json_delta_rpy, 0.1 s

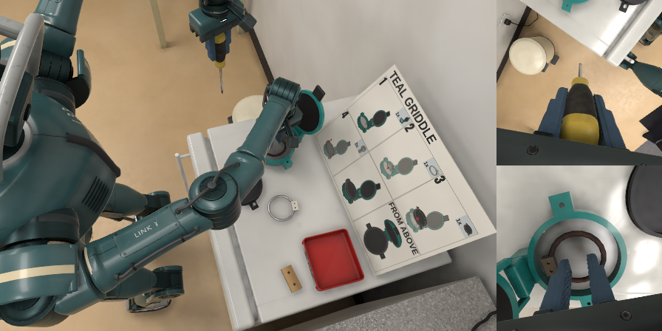R 543 90 907, 0 0 -100, -95 -30 0, 20. L 425 243 1112, 0 -1 -100, -91 -40 0, 29. Base. Camera 328 -354 1743, 14 41 -90, 97 -23 4

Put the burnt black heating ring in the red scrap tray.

{"right": {"position": {"x": 0.2, "y": -0.1, "z": -5.3}, "rotation": {"roll": -0.2, "pitch": 0.0, "yaw": 0.3}}, "left": {"grip": 0.00}}
